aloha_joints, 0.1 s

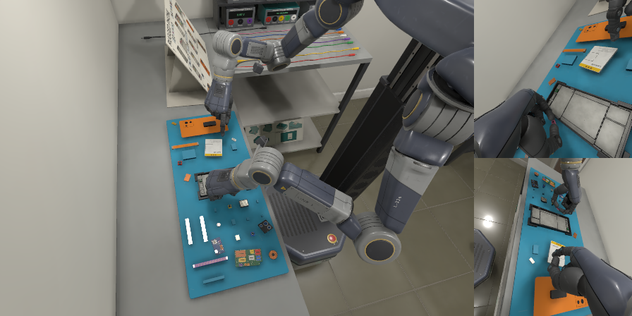R joints 54 36 -67 107 51 -95 -29, 413 -156 874, -10 -16 -98, 48 85 -19, 0, tips 33 78 94, 29 110 121, 5 40 64, -10 37 59, -22 38 55. L joints 50 33 -78 102 29 -72 7, 475 103 832, -3 2 -100, -87 49 4, 1, tips 18 -34 106, 18 -57 108, 7 -44 68, -10 -41 61, -22 -40 55. Torso joints 575. Base. Camera 553 447 1518, -18 -55 -82, -97 24 5
[0.869, 0.580, -1.360, 1.782, 0.515, -1.261, 0.126, 0.01, 0.018, -0.034, 0.106, 0.018, -0.057, 0.108, 0.007, -0.044, 0.068, -0.010, -0.041, 0.061, -0.022, -0.040, 0.055, 0.943, 0.629, -1.174, 1.871, 0.896, -1.651, -0.499, 0.00, 0.033, 0.078, 0.094, 0.029, 0.110, 0.121, 0.005, 0.040, 0.064, -0.010, 0.037, 0.059, -0.022, 0.038, 0.055, 0.575, 0.000, 0.000, 0.000]

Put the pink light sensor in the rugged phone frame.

[0.825, 0.656, -1.332, 1.707, 0.675, -1.224, -0.036, 0.00, 0.017, -0.035, 0.106, 0.019, -0.054, 0.107, 0.007, -0.044, 0.069, -0.011, -0.041, 0.061, -0.021, -0.040, 0.056, 0.943, 0.630, -1.174, 1.871, 0.896, -1.651, -0.499, 0.00, 0.033, 0.078, 0.095, 0.029, 0.109, 0.121, 0.005, 0.040, 0.064, -0.010, 0.037, 0.059, -0.022, 0.037, 0.055, 0.575, 0.000, 0.000, 0.000]
